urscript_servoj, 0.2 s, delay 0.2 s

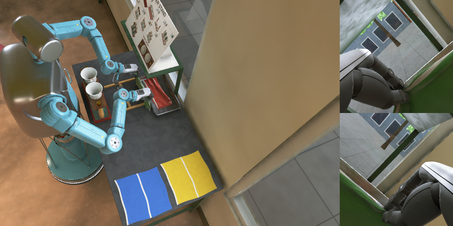R joints 48 33 -65 110 -5 -73 71, 555 -124 141, 43 0 -90, 90 0 43, 0, tips 14 28 124, 20 40 122, 5 40 122. L joints 79 25 -104 107 5 -80 102, 544 63 137, 43 0 -90, -90 0 -43, 0, tips 16 -38 125, 22 -50 126, 4 -46 125. Torso joints 358. Base. Camera 193 -933 1500, 28 42 -86, 92 -39 10
servoj([0.8344, 0.5779, -1.1345, 1.9279, -0.0918, -1.2699, 1.2322]) # right
rq_move(255) # right
set_thumb([0.014, 0.028, 0.124]) # right
set_index([0.020, 0.040, 0.122]) # right
set_middle([0.005, 0.040, 0.122]) # right
servoj([1.3743, 0.4324, -1.8147, 1.8620, 0.0934, -1.3990, 1.7776]) # left
rq_move(255) # left
set_thumb([0.016, -0.038, 0.125]) # left
set_index([0.022, -0.050, 0.126]) # left
set_middle([0.004, -0.046, 0.125]) # left
set_torso([0.358])
set_base([0.000, 0.000, 0.0000])

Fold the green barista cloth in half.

servoj([0.8324, 0.5402, -1.1347, 1.7825, -0.1550, -1.1451, 1.2605]) # right
set_thumb([0.018, 0.053, 0.115]) # right
set_index([0.018, 0.028, 0.115]) # right
set_middle([0.005, 0.037, 0.120]) # right
servoj([1.3546, 0.3904, -1.8377, 1.7156, 0.0325, -1.3090, 1.8059]) # left
set_thumb([0.019, -0.071, 0.111]) # left
set_index([0.019, -0.030, 0.116]) # left
set_middle([0.005, -0.036, 0.120]) # left
